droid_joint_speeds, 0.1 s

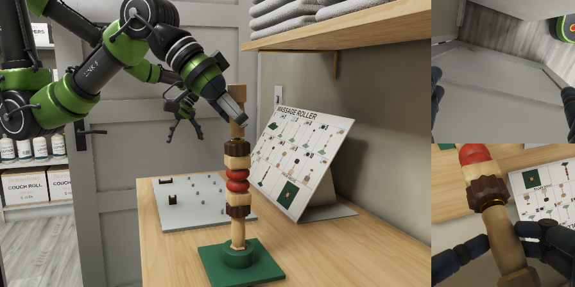R joints 49 -1 127 -1 -81 -111, 444 -517 292, 69 9 -71, 13 96 25, 22, tips 0 -20 128, 12 19 130, -12 20 131. L joints 2 48 28 -1 -116 -2, 636 242 108, 0 0 -100, -100 0 0, 126, tips 0 75 145, 12 -74 147, -12 -74 147. Torso joints 816. Base. Camera 141 -995 378, 45 87 -22, 89 -46 -1

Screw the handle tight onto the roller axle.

[-0.91, 0.14, -0.16, -1.73, -1.14, 2.11, 0.94, 0.000, 0.000, 0.000, 0.000, 0.000, 0.000, 0.000, 0.000, 0.000, 0.00, -0.01, 0.01, 0.00, 0.00, 0.00, 0.00, 0.000, 0.000, 0.000, 0.000, 0.000, 0.000, 0.000, 0.000, 0.000, 0.000, 0.000, 0.000, 0.00]
